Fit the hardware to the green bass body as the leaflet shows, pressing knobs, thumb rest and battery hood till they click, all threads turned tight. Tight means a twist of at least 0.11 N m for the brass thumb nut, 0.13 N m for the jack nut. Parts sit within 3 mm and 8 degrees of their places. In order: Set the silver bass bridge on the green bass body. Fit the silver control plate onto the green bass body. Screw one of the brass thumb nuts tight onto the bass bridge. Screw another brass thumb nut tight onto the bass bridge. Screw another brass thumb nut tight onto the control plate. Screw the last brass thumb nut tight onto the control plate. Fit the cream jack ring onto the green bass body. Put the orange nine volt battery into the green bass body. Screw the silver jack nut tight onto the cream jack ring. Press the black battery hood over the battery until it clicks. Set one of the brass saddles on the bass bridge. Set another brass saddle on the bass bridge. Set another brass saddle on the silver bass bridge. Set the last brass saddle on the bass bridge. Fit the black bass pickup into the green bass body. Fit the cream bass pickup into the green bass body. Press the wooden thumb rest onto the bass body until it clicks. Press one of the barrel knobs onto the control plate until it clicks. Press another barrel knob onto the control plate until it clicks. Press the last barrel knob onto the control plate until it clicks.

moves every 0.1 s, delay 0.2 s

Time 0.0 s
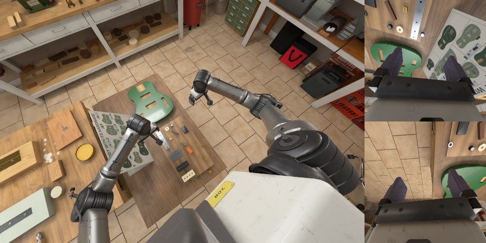C569 R521672356500600500425500434094e593630319 L450671297500600500425500434094e416630222

hold
R501500497 L500495500
R502500493500499500500 L500486500
R503500486500497500500 L499472499
R504499479500496500460 L498458498e485479508
R506499471500494500460 L492451490e468463504
R508499466500491500460 L482453478e457453493
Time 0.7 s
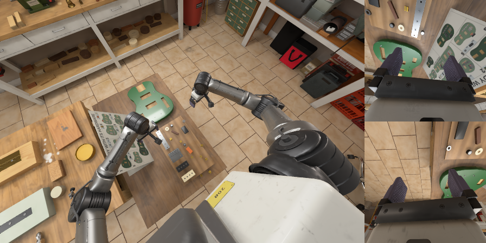C569 R522672352500600500427500432094e595630318 L450662296500600500425500434094e415628223

R509499462500489500460 L473462465e456457477
R509499460499488500460 L467472457e459464463
R509499460499488500461 L465480453e465474453
R509499461500488500500 L464481453
R509499461500488500500 L464481453
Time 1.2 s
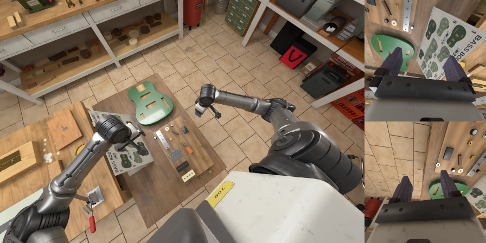C569 R526671332500600500441500420060e605628313 L437641281500600501425500434094e395607215

R509499461500489500500 L464481453
R508498465500491500500 L465482454
R507499470499493499500 L467484457
R505499478499495499500 L474487466
R504500485 L482490477
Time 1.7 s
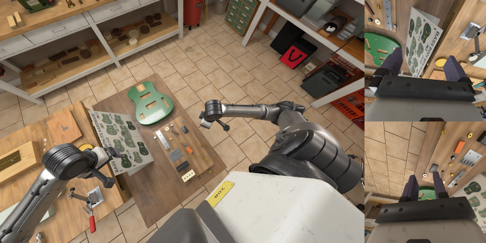C569 R531670312500600500458500409034e612625309 L418631256500600501425500434094e383597186

R502499492500499500500 L490495488
R501500497 L496498496
R500500500
hold
hold
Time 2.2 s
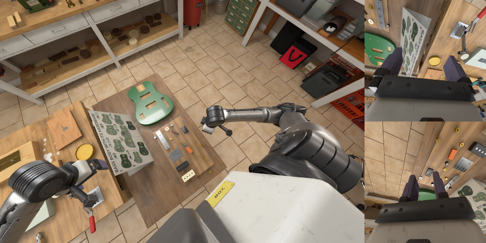C569 R532670306500600500461500408034e614626307 L411627247500600500425500434094e382592172

B500499503
B500498510
B499496519
B499494529
B499492539
B498490548
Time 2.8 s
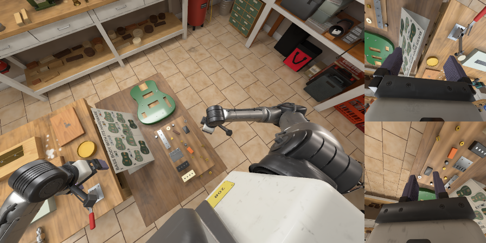C569 R532670306500600500461500408034e615626306 L411627247500600500425500434094e381592173

B497488556
B496486562
B496484568
B495484573
B492484577
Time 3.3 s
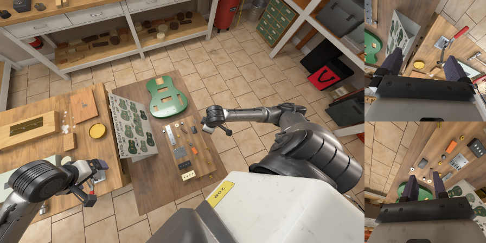C569 R532670306500600500461500408034e616626304 L411627247500600500425500434094e380592175

B491483580
B491483580
B490484580
B489485579
B488486577
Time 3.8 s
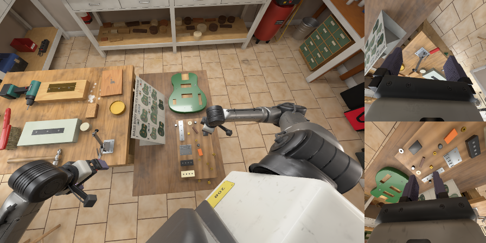C569 R532670306500600500461500408034e616626304 L412627247500600500425500434094e379592176

B488487574
B488489569
B489491562
B490493555
B491494548
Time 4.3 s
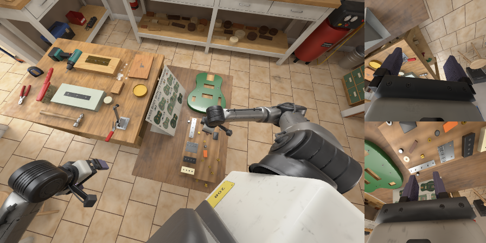C569 R532670306500600500461500408034e615626305 L412627247500600500425500434094e380592175

B493495540
B494497531
B496498521
B498499511
hold
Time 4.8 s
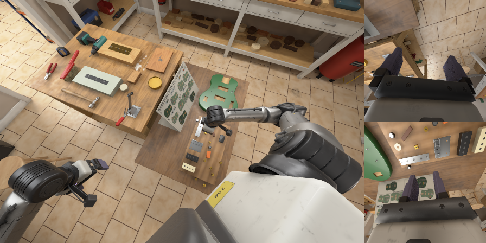C569 R532670306500600500461500408034e614626307 L411627247500600500425500434094e381592173

hold
hold
hold
hold
hold
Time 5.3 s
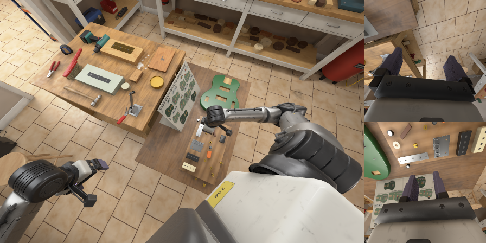C569 R532670306500600500461500408034e614626307 L411627247500600500425500434094e382592172

R500502500 L500502500
R500507500e500507500 L500507500e500507500
R500515500e500516500 L500515500e500516500
R500522500e500521500 L500522500e500522500
R500526500e500522499 L500526500e501523499
R500524500e500521499 L500524500e500521499
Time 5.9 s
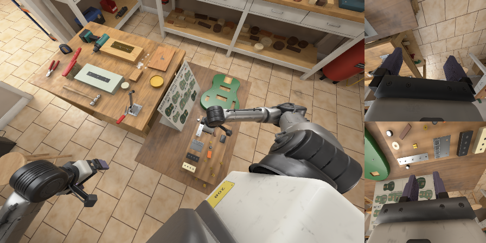C569 R532670306500600500461500408034e614626307 L411628247500600500425500434094e382592172

R500522500e500521499 L500522500e500520500
R500520500e500520500 L500519500e500520500
R500518500e500520501 L500518500e500520500
R500519500e500520501 L500520500e500520500
R500521500e500521500 L500521500e500521500
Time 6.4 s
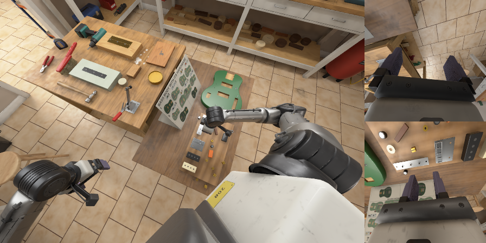C569 R532672306500600500461500408034e614626307 L411629247500600500425500434094e382593172

R500519500e500520500 L500519500e500520500
R500513500e500518501 L500513500e499517501
R500506500e500511502 L500506500e499510501
hold
hold
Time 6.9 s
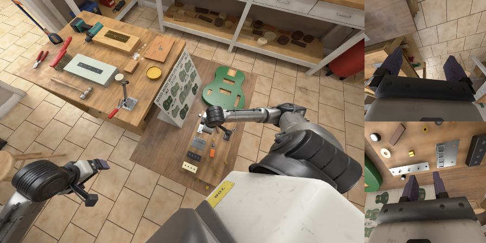C569 R532671306500600500461500408034e614626307 L411628247500600500425500434094e382592172

hold
hold
R499506497
R496513494
R491523486
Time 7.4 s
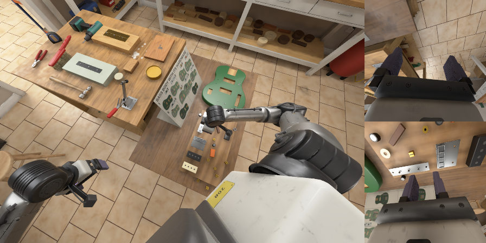C569 R532670306500600500461500408034e614626307 L411627247500600500425500434094e382592172

R487530480
R486533477
R487532479
R492525486
R496518493
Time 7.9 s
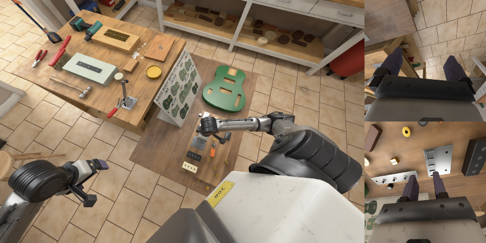C569 R527684297500600500461500408034e609635300 L411627247500600500425500434094e382592172

R499509499
hold
hold
hold
hold
R500504500
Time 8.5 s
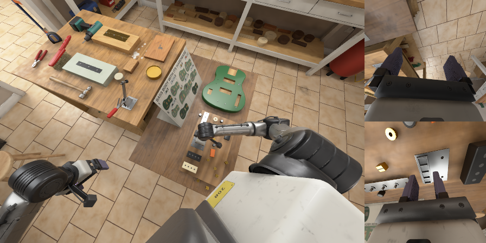C569 R525691295500600500461500408034e606639296 L412627247500600500425500434094e382592172

R500508500500499500500
R500514499
R500517499
R500515499
R500510500
R500505501
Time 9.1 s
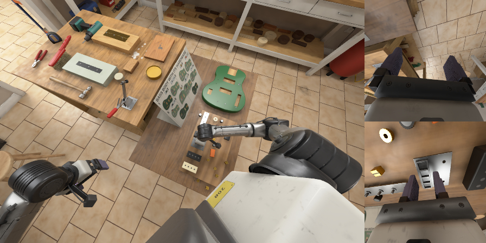C569 R525696294500600500462500408034e606640295 L411627247500600500425500434094e382592172

hold
hold
R500500500500500501466
hold
hold
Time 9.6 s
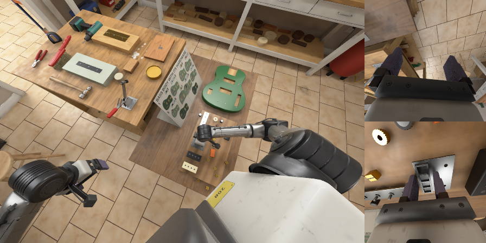C569 R525699294500600500462500408034e606640295 L411627247500600500425500434094e382592172

hold
hold
hold
hold
hold
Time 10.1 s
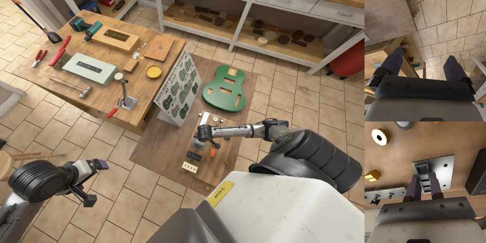C569 R525699294499600500462500408023e606640294 L411627247500600500425500434094e382592172

R500491500
R501481502
R507472512
R514468524
R523475539
R529486549
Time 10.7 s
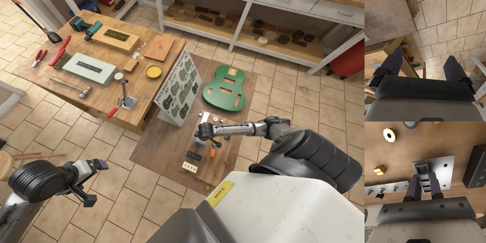C570 R526692296499600500462500408022e608637297 L411627247500600500425500434094e382592172

R531493553
R531496553
R531496553
R531496553
R532496553
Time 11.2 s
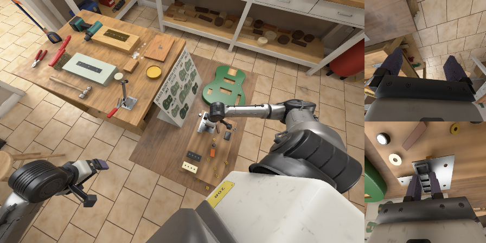C569 R541684321499600500462499408022e619618309 L412627247500600500425500434094e382592172

R532496553
R531497553500501499500
R530498553
R529501550
R526504544501500500500
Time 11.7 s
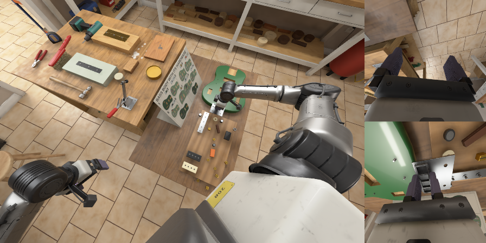C569 R558683350500600499461499408022e624602316 L412627247500600500425500434094e382592172

R518509530
R510513516
R503510505
hold
hold
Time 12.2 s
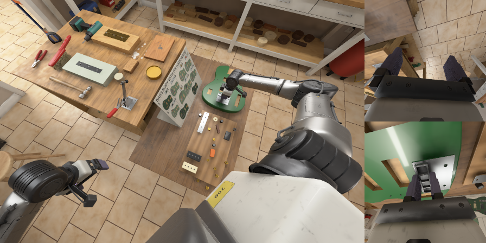C569 R569686370500600500461500408022e621604318 L412627247500600500425500434094e382592172

hold
hold
hold
hold
hold
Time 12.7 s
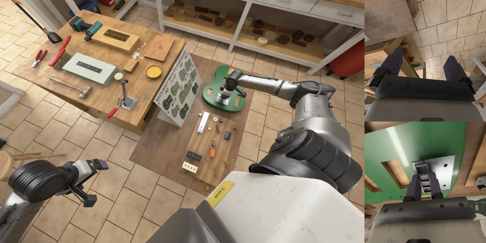C569 R569687370500600500461500408022e621604318 L411627247500600500425500434094e382592172

R499502500
R499504499
R500505499
R501505500
R500504501
R500506501
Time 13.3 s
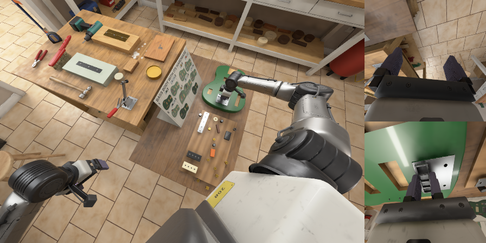C569 R569689370500600500461500408022e621606318 L411627247500600500425500434094e382592172

R500508500
R499505499
R500502500499500500500
hold
hold
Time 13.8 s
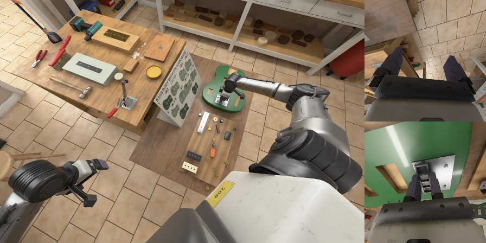C569 R569692370500600500461500408022e620608317 L412627247500600500425500434094e382592172

R500500500500500500510
R500500500500500500507
hold
hold
hold
hold
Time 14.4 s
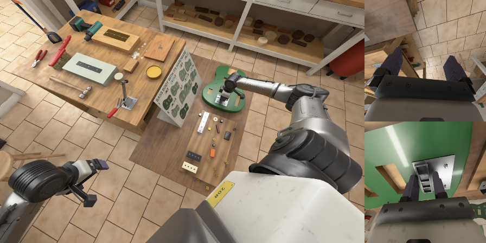C569 R569692370500600500461500408031e619608317 L411627247500600500425500434094e382592172

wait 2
R499492498
R495484494500502500500
R487481484500510500500
R478485473500520500517e506499495
R472491466500528500500
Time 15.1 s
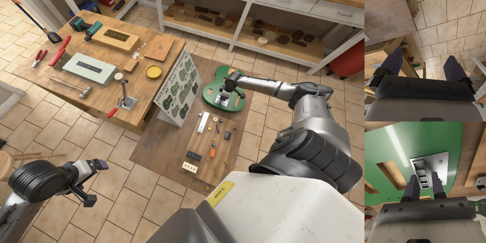C569 R568687368500600500458500409029e621606318 L412627247500600500425500434094e382592172

R471496465500534500500
R473497468500537500500
R474499469499538501500
R474500469500538501500
R474500469500538500500
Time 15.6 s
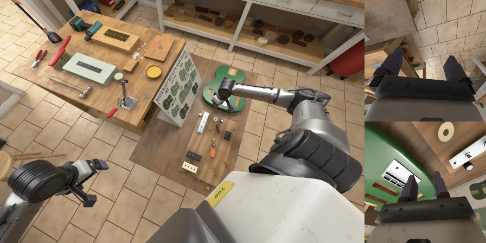C569 R553683351500600500415500447043e622610314 L411627247500600500425500434094e382592172

R473500468500538500500
R473502468500537500500
R473505467500533500500
R475508469499528500500
R482511478500519501500
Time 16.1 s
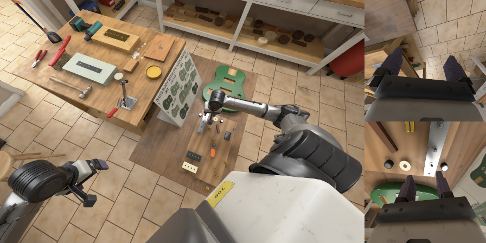C569 R539684333500600501401500514046e616627304 L412627247500600500425500434094e382592172

R490513489500511500500
R497509496
R499503499500501500500
hold
hold
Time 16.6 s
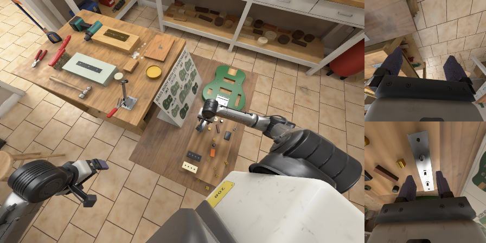C569 R532689325500600500408500538046e608638296 L411627247500600500425500434094e382592172

hold
R500504500
R500508500
R500514500
R500518500
R500516500500501500500
